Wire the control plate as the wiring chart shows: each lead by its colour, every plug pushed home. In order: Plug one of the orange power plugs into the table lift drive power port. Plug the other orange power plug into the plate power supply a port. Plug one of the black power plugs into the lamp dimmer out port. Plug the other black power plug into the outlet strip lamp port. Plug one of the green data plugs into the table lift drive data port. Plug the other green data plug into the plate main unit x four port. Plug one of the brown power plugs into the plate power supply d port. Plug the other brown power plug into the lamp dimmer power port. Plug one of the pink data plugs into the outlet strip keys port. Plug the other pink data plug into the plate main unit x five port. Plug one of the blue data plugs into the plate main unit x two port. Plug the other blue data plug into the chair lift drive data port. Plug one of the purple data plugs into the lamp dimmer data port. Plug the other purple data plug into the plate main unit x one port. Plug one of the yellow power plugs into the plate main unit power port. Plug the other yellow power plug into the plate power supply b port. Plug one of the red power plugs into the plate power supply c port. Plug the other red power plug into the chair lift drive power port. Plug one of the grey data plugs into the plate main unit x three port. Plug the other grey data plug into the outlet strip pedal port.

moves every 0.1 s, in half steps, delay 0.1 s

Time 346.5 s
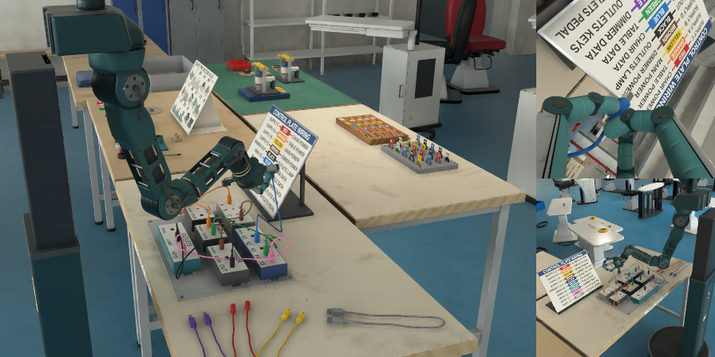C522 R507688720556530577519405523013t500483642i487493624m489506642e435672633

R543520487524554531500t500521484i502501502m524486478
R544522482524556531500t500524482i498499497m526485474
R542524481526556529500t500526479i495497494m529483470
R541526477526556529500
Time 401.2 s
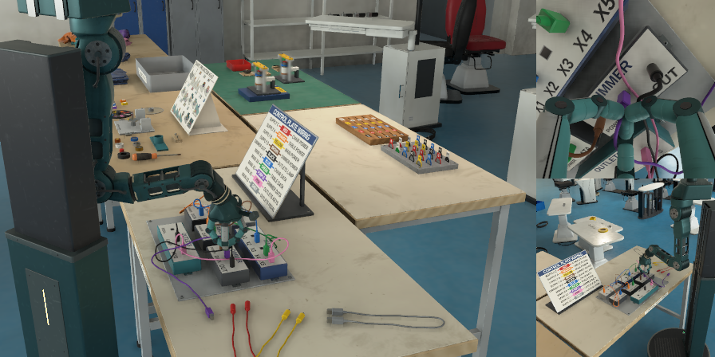C522 R475714645499600501415500448005t500487635i508505633m491505635e394658628

R500472500t500496500i508504502m490506501
R500454500t500500499i505503501m493504500
R502438500
R501432496t500501500i500500499m501500500
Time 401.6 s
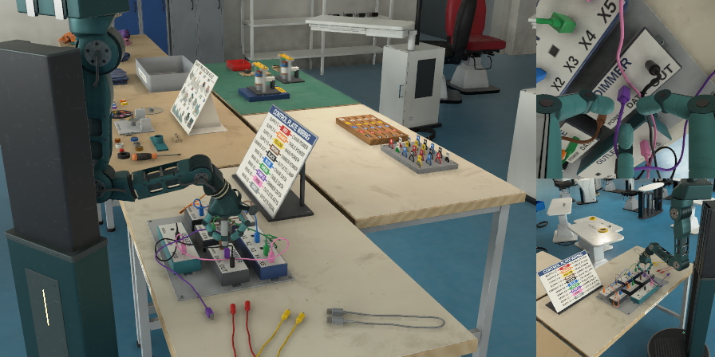C522 R475708645500600501415500448032t500477637i520512637m478513636e395658628

R501438476500502500500i498499499m504498500
R502448449500506500500
R502460419500510502500i498499500m503498500
R503468397500512502500
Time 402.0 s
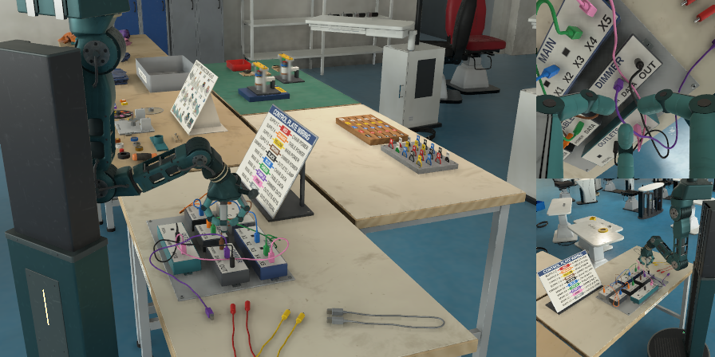C522 R475696640500600501414501450030t500478637i520512636m479512636e397658629

R501476383498512502500
R499480379498512502500
R495482378498512500500
R493484380498512500500
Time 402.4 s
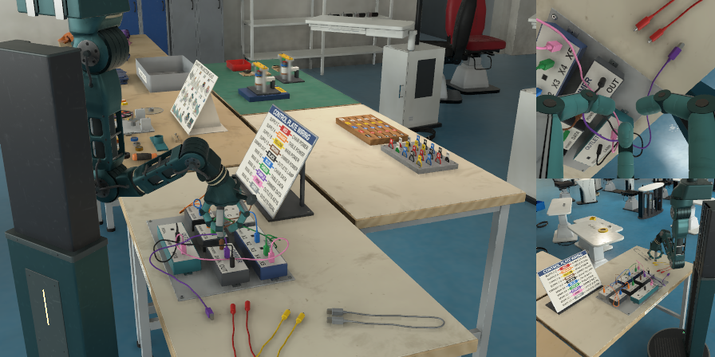C522 R475690617499600501410500457028t500478637i519511636m481511636e403658630

R492486388498510500500
R493486400498508500500
R494488420498506498500
R494492438498506498500
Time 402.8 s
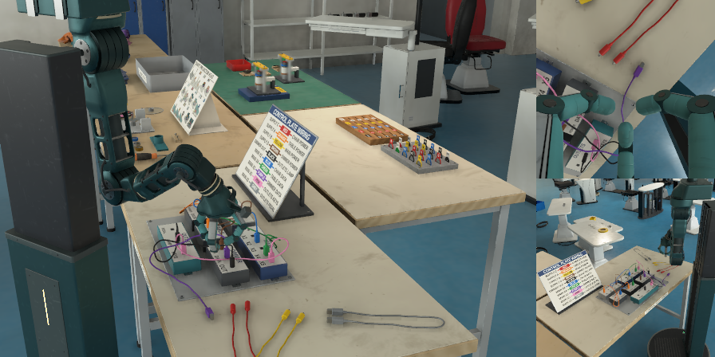C522 R474686593500600501407500464028t500478637i519511636m481511636e412658624

R496496466
hold
hold
R500500502
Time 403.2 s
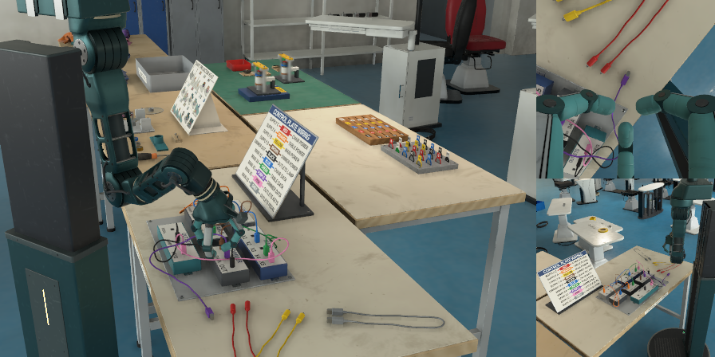C522 R473685584501600500406501467028t500478637i519511636m481511636e414657620

R502500500496496501500
R518496498482478502500
R538490495466460504500
R550486496456448506500
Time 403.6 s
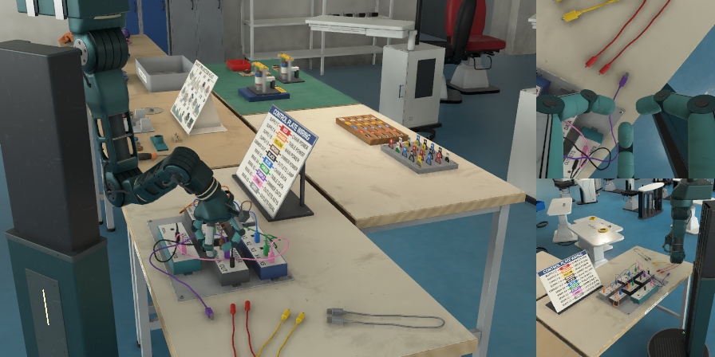C522 R474685584500600495408498461028t500478637i519511636m481511636e415657620

R552486495450442506500
R552484495450442506500
R552484495450442506500
R552482495450442506500
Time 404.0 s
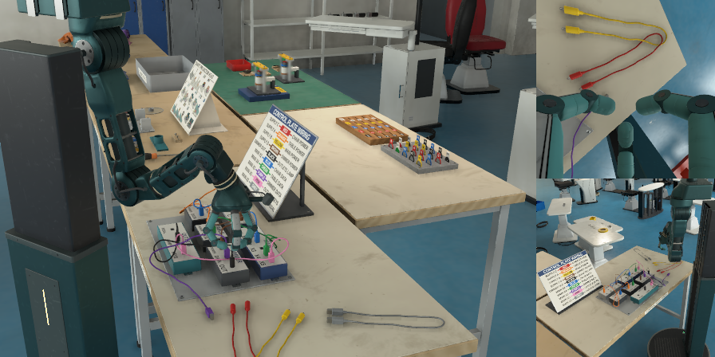C522 R485682582504592462430476432028t500478637i519511636m481511636e420657620

R552480495451440508500
R552478497451440508500
R554478497451442508500
R554478499449442511500
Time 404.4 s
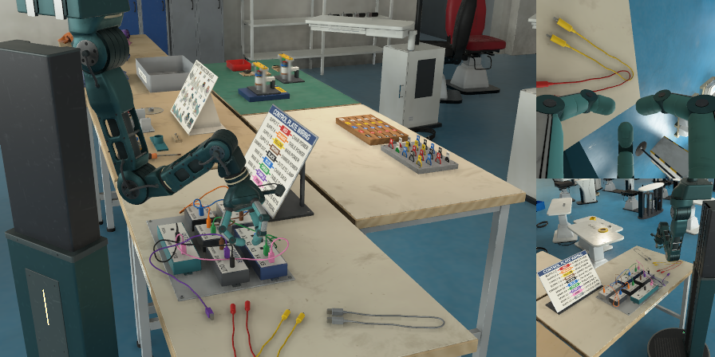C522 R497677581522574437465446424028t500478637i519511636m481511636e423656623

R552476499449442511500
R552476499449442511500
R552476499449442512500
R553474501449442512500
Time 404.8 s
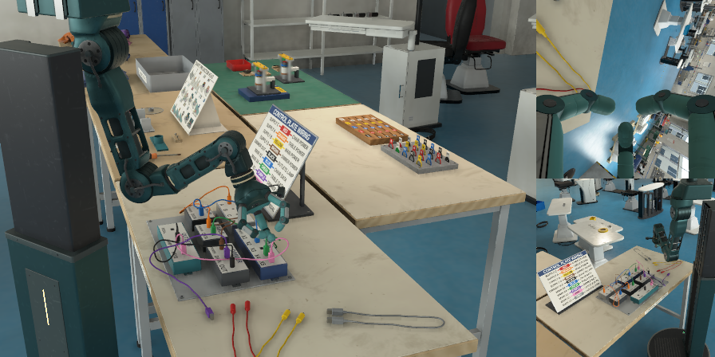C522 R509671580546551428499419442028t500478637i519511636m481511636e424656625

R555470503449444512500
R553472503449446514500
R549472504451450514500
R531482502469466508500
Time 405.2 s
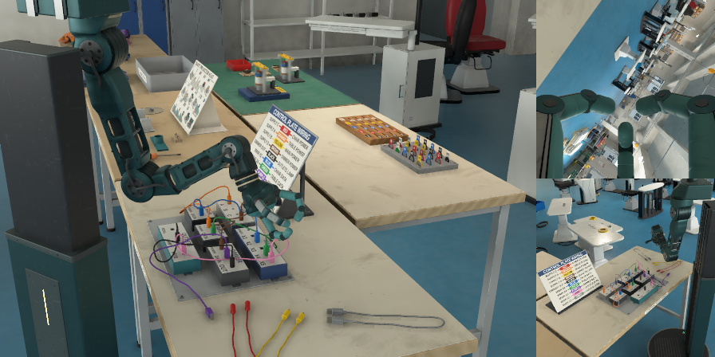C522 R521665581570531436524405480028t500478637i519511636m481511636e424656625

hold
R500500500498498500500
hold
hold
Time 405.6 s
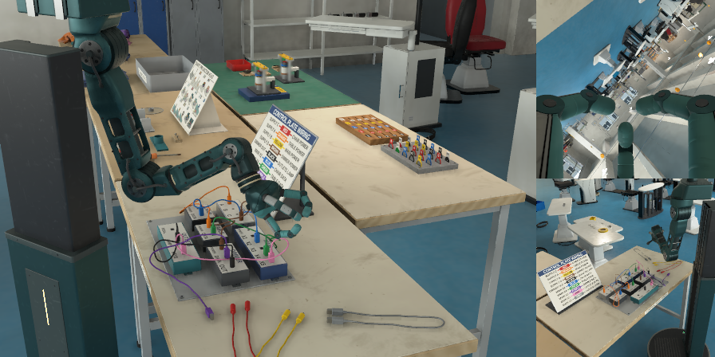C522 R525663581578525444529404498028t500478637i519511636m481511636e425656625

B499500500
B490500500
B475500500
B462500500
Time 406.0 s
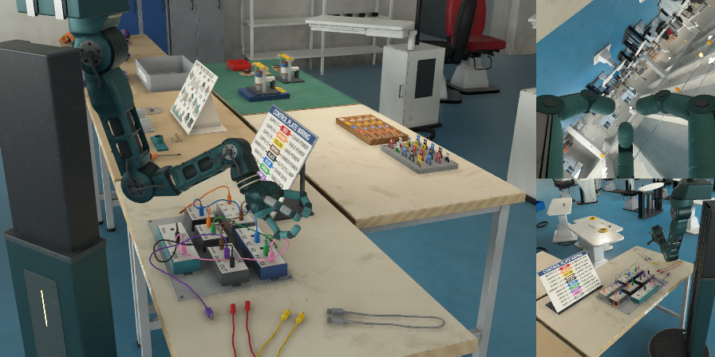C522 R524663580578525443529404498028t500478637i519511636m481511636e424656624

B459500500
B467500501
B483500501
hold
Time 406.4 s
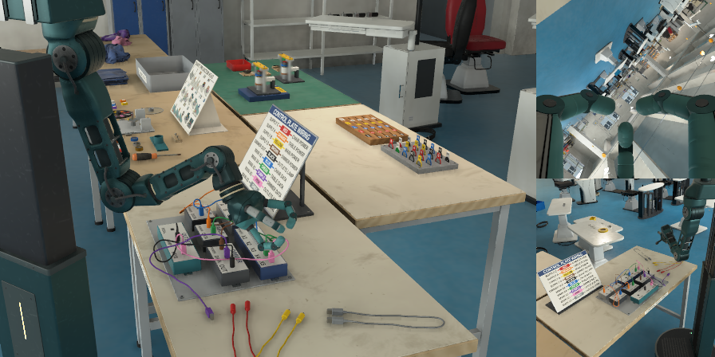C522 R514662564579526444529404497028t500478637i519511636m481511636e416656611

hold
hold
hold
hold
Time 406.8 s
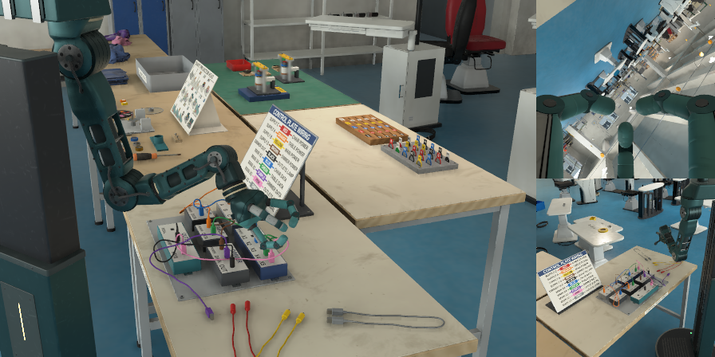C522 R517663568578525443530404498028t500478637i519511636m481511636e415656610

hold
hold
hold
hold
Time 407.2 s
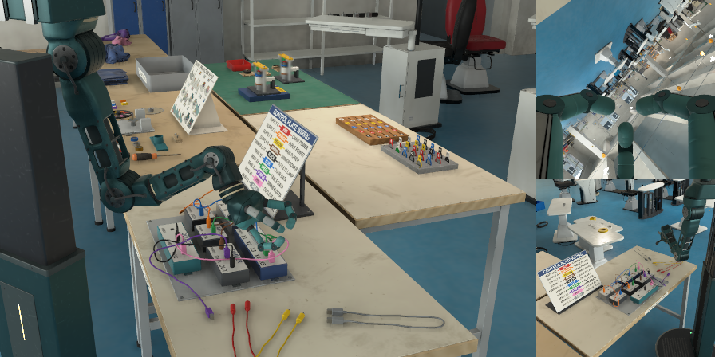C522 R515663566578526444529404497028t500478637i519511636m481511636e415656610

hold
R483522506488488516500
R468544516474476534500
R457562526465468545500
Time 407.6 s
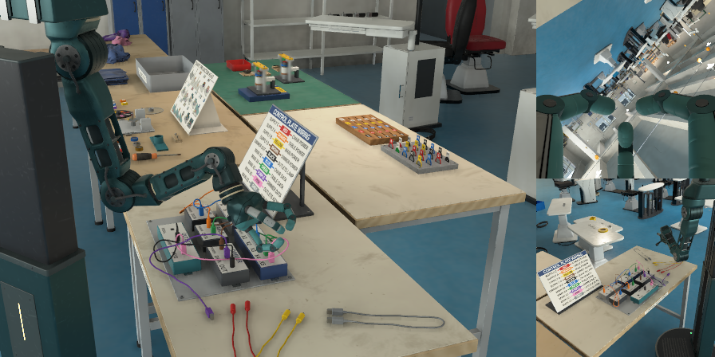C522 R514666568580528446536407505028t500478637i519511636m481511636e414656611

R456566532460464549500
R456568532460460551500
R455566530460460553500
R453564528462462553500
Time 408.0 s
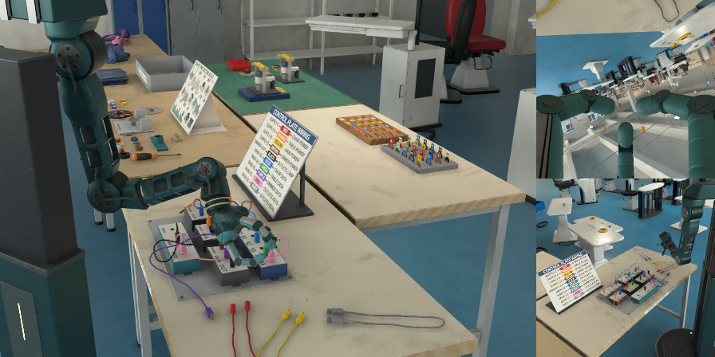C522 R505680574580543458559431542028t500478637i519511636m481511636e406658613

R451564528462462553500
R451562528462460553500
R451560528462460553500
R453560528464460553500
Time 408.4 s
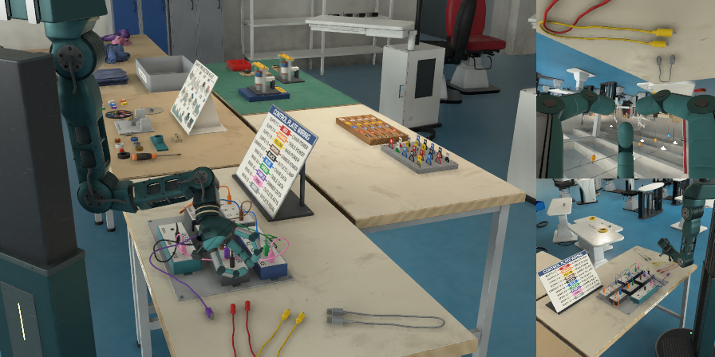C522 R494694580570562465562472574028t500478637i519511636m481511636e399658614

R453560526465460555500
R453556524465458555500
R451556524464458553500
R453554524466458553500
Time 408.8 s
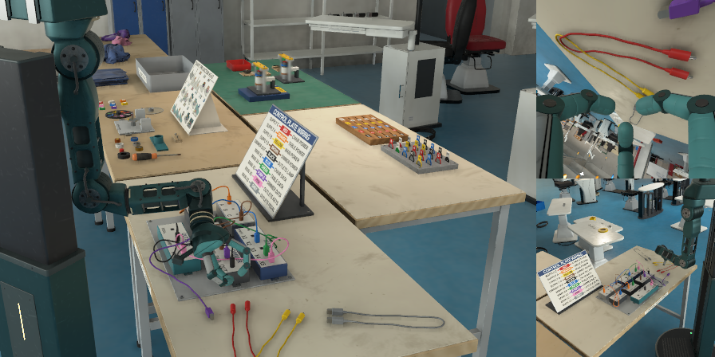C522 R483707586553577465539515591028t500478637i519511636m481511636e395658614

R453554524466458553500
R454552522464458553500
R456550522464458553500
R460546519468460548500
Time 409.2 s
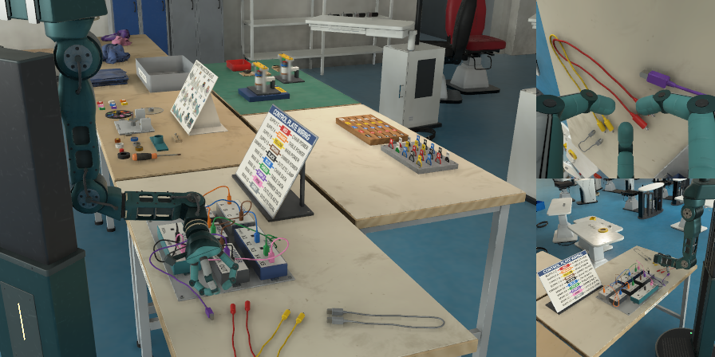C522 R473718590533584457498547589028t500478637i519511636m481511636e393658613

R466540516473464544500
R479524509483478526500
hold
R500502500
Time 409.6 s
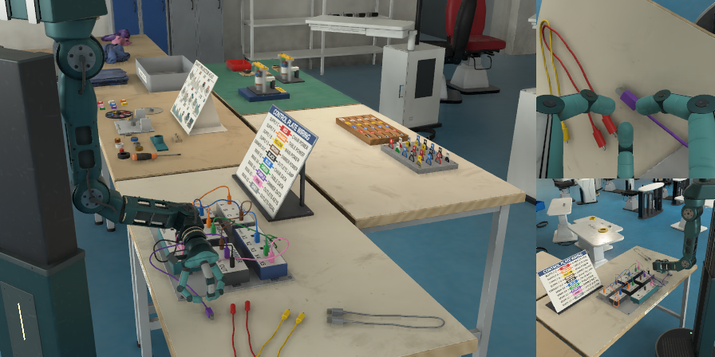C522 R467725593522583448468556576028t500478637i519511636m481511636e393658613

R500500500502500500500
hold
hold
R500516500
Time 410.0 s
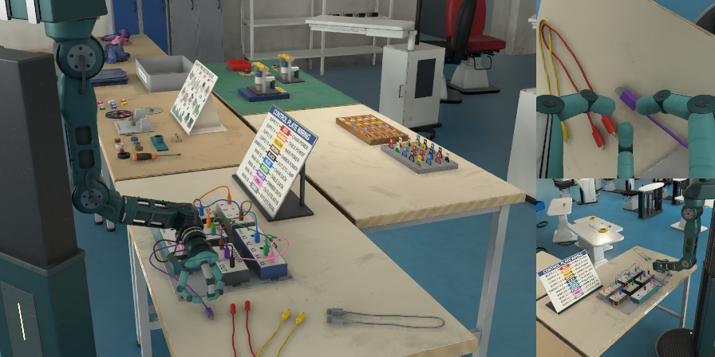C522 R467725593522583449468556576028t500478637i519511636m481511636e393658613

R500530500
R500530500
R500522500
R500518502
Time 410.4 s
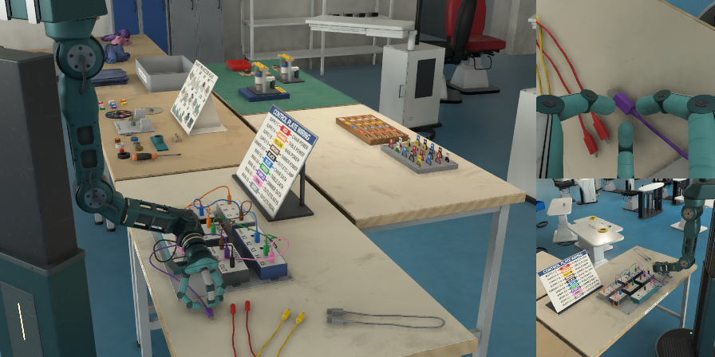C522 R467730593522583449468556576028t500478637i519511636m481511636e395658614

R500516500t500502500i498499500m502499500
R500512500t500504500i496498500m504498500
Rt500504500
Rt500504499i496498500m504498500
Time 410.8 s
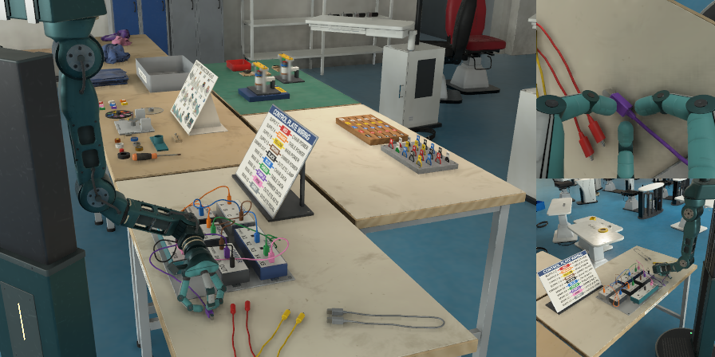C522 R467732593522583449468556576023t500480637i517510636m483510636e397658615

Rt500504500i496498501m504498501
Rt500504500m504498500
R500508498498502500500t500504500i497498500m504498500
Rt500499500i496498500m504498500
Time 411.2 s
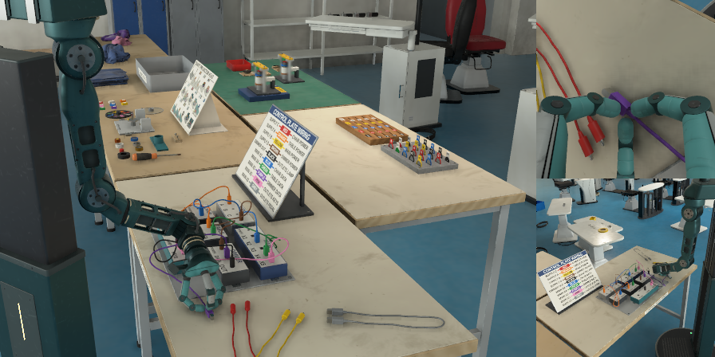C522 R467732593522583449468556577014t500485636i513508636m487508636e397658615

Ri496498500m504498500
Ri500500501m504498500
Rt500501499i499500499m501499499
Rt500504498i497498497m503498497
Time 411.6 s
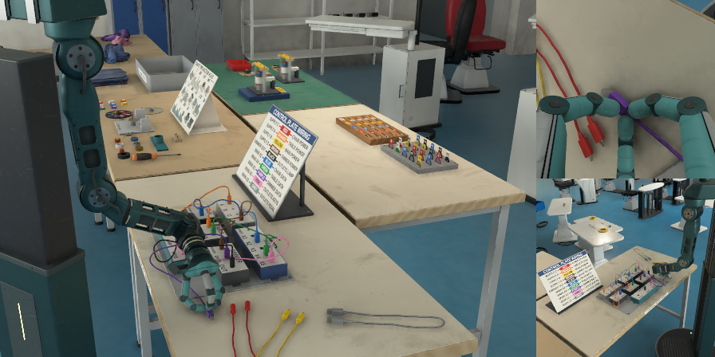C522 R467732593522583448468556576011t500483636i511506636m490506637e397658615

hold
Rm503498498
R500508498
R500510498
R500512498i496498498
hold
R500514498
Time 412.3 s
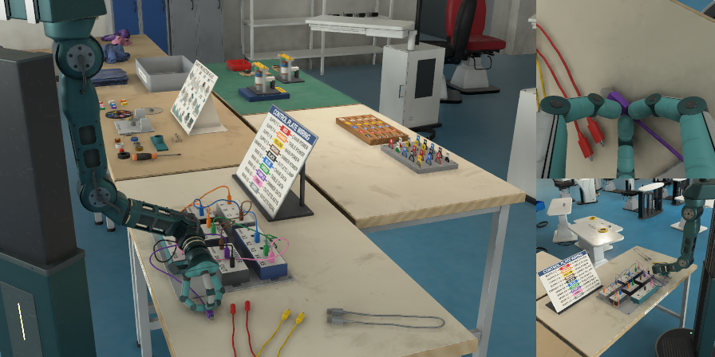C522 R467732593522583448468556576009t500486635i511506635m490506636e398658615

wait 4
R500508498
R500500498
R500486498
R500470498
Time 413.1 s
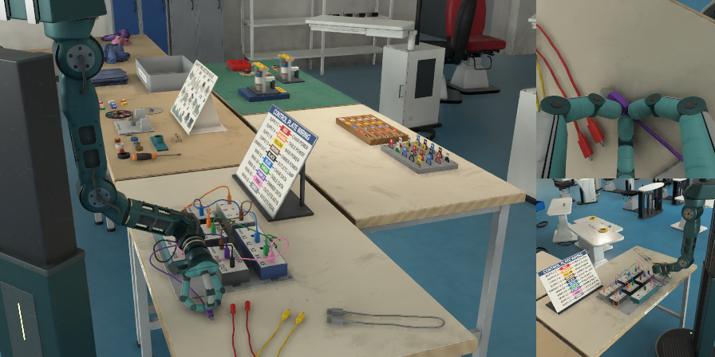C522 R467732593521583448468556577009t500486635i511506636m490506636e397658615

R500460498m504498498
R498460498t500502499i495497497m505497496
R498474500t500503499m506497496
R500490500i494496496m507496496
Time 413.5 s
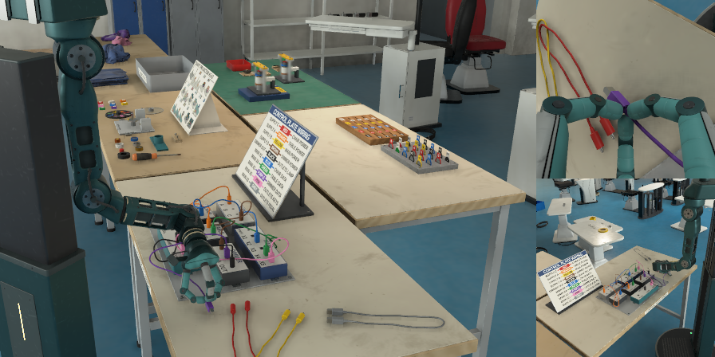C522 R467725593521583448468556577006t500487634i510506635m491505636e394658613

Rt500503499i493496495m507496495
Rt500504499i492495495m508495494
Rt500504498i491495493m509495493
Rt500503499i490494493m510494493
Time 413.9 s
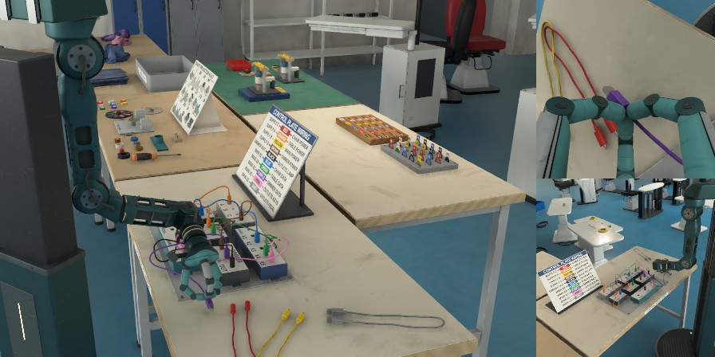C522 R467723593521583448468556576004t500491633i510506636m491505636e393658613

R496494497507512491500m511494492
R493482491517532478500t500502500
R488476487526550468500t500502499i489494492
R486476486532558466500
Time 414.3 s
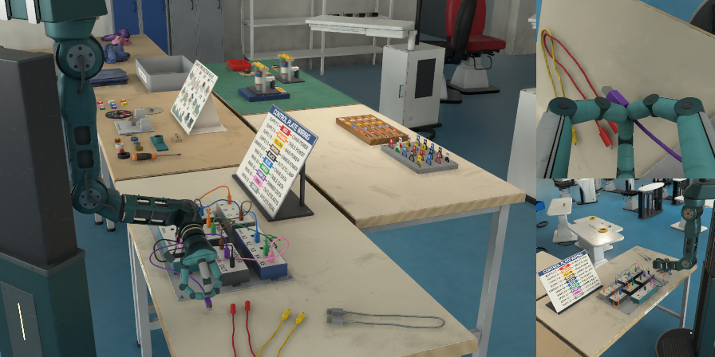C522 R466722592522584451480553582002t500493633i509505636m492505636e392658613

R484480486532560464500t500503499m511493491
R482484488532560464500
R479488491532560464500i489494492
R477490495532562466500
